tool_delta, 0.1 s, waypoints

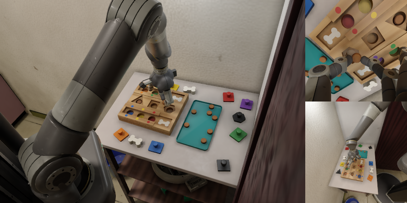R -45 825 784, 0 100 -1, -38 1 92, 18, tips 0 -21 175, 30 104 172, 0 21 177, -30 102 173. Base. Camera 914, -9 72 68, 99 12 0

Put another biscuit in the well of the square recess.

R539538515499501488485t500506498i500497501m500489496r500497502 B499500500
